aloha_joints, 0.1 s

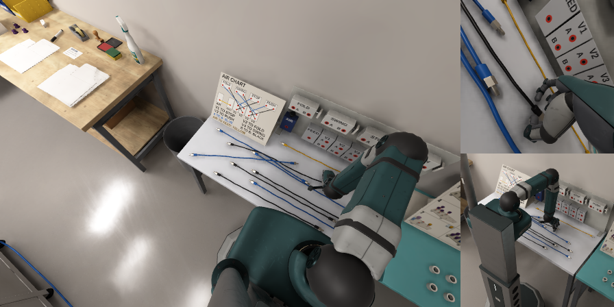R joints 8 82 104 -45 -22, 518 -66 849, 4 -24 -97, 99 16 0, 16, tips 17 25 106, 25 69 108, 6 43 67. Torso joints 915. Base. Camera -6 205 1846, 38 22 -90, 50 -86 0
[0.146, 1.424, 1.813, -0.779, -0.387, 0.16, 0.017, 0.025, 0.106, 0.025, 0.069, 0.108, 0.006, 0.043, 0.067, 0.915, 0.000, 0.000, 0.000]

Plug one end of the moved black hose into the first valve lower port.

[0.147, 1.422, 1.815, -0.778, -0.389, 0.19, 0.016, 0.025, 0.106, 0.018, 0.071, 0.108, 0.006, 0.043, 0.072, 0.915, 0.000, 0.000, 0.000]
